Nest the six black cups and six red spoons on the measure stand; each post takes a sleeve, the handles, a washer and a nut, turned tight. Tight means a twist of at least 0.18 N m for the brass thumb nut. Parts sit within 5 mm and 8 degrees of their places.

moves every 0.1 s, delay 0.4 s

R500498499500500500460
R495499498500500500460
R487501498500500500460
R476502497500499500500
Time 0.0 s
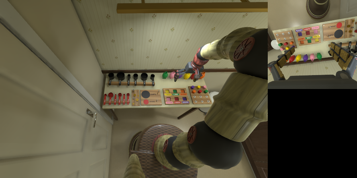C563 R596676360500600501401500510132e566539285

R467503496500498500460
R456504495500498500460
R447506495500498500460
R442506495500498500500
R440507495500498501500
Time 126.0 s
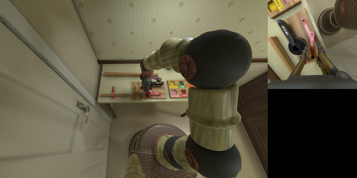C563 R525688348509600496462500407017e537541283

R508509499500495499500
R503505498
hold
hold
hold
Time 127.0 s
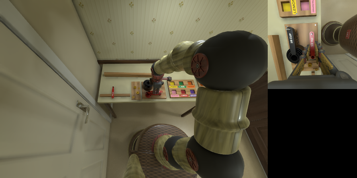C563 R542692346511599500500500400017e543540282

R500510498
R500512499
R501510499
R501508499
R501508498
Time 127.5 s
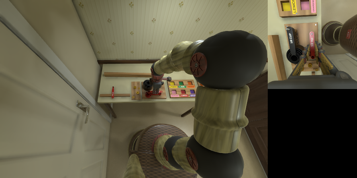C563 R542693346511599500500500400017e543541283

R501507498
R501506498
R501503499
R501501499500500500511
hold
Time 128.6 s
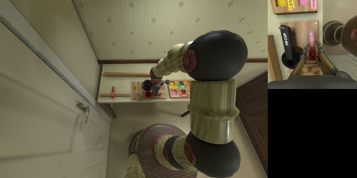C563 R542701346511599500500500400017e542545289

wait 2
R501489499
R499478499
R488469500501506500500
R474469501500513500500
R455479503500522500500
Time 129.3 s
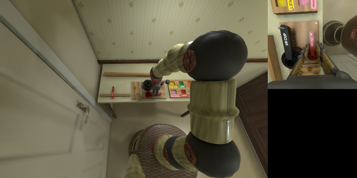C563 R542701346511599500500500400029e542545289

R440492505500530500500
R433500505500533500500
R432500505500534501500
R433499504500534501500
R433498504500534501500
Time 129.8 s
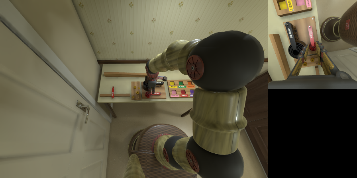C563 R534689347511599499487501401029e539540282

R433499504500534501500
R433500504501533501500
R433500504501533501500
R435501504501532502500
R444507504500528502500
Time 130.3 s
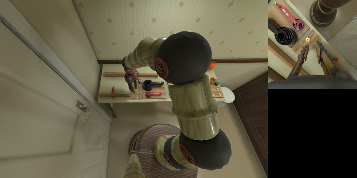C563 R496688349509599492429501429029e524545289

R456515503500523502500
R472522501500515501500
R486524500501508501500
R496521499
R500514498
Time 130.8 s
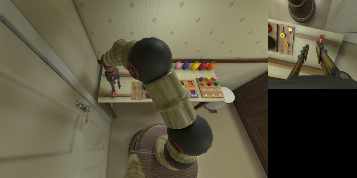C563 R463689352503599489402501479029e509553295

R500506499500500501500
R500501499
hold
hold
hold
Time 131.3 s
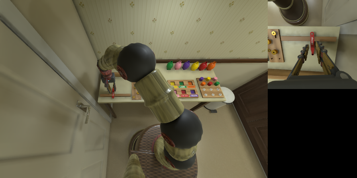C563 R455700352502599489400501493029e503560299

R501506499
R501512499
R501514498
R501509499
R502505498
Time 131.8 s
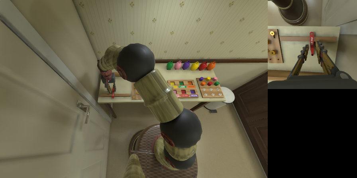C563 R454701353501599489400500493029e502561300

hold
hold
R501498499500501500483
hold
hold
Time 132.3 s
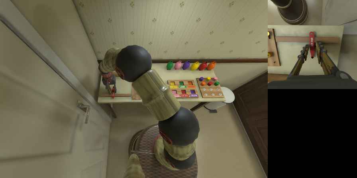C563 R455707352501599489400500493029e501564302

hold
hold
hold
hold
hold
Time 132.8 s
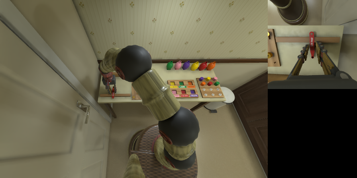C563 R455707352501599489400500494028e501564302

R501498499500500500493
R501498499500500500504
hold
hold
hold
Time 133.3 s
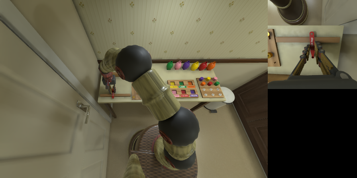C563 R455707352501599489400500494017e501564302

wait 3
R500489499
R501477499
R503461499501498500500
R510453498500495500500
R530461496500486500500
R552477495499475500500
R566491494499469500500
R569496495499467500500
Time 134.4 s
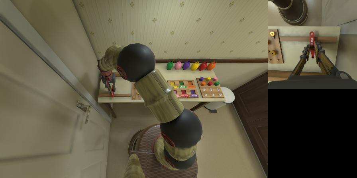C563 R455701352501599489400500494017e504559298

R569499494500466499500
R569499493500466499500
R569499493500466499500
R569499493500466499500
R569499494500467499500
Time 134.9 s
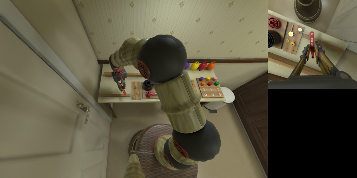C563 R480688351504599490412499452017e518548291

R566498494500468499500
R560499494500470498500
R552499495500474498500
R542501496500479499500
R532504497500484499500
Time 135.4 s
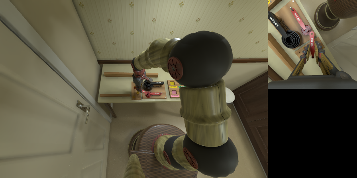C563 R515688348508600495455499411017e534542285

R519508498501491499500
R509509498500496499500
R503506498
R502501499500499500500
hold
